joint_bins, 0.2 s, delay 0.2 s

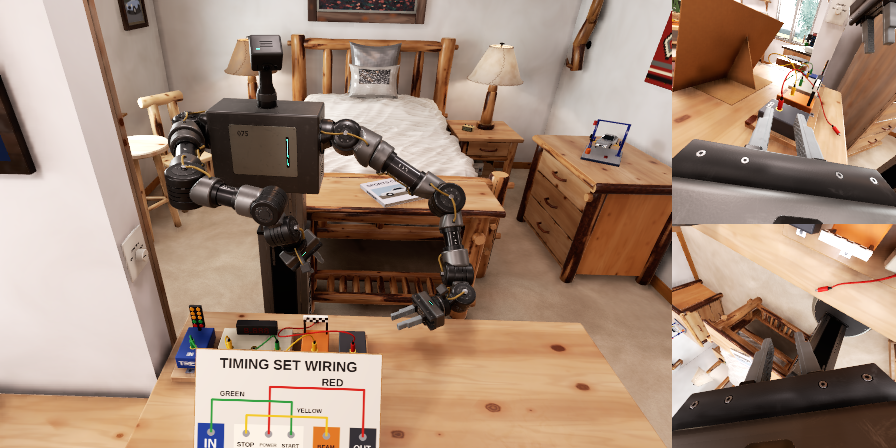R joints 86 -15 -93 70 -66 27 -39, 379 195 1078, -47 35 -81, 47 -68 -56, 30. L joints 32 65 -82 63 24 68 -115, 469 447 961, 40 -90 -16, -91 -40 0, 30. Torso joints 881. Base. Camera 1357 321 1796, -86 -6 -51, -8 100 2

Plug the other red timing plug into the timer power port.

110 129 137 124 132 106 173 70 128 128 128 128 128 128 128 69 128 128 128 128
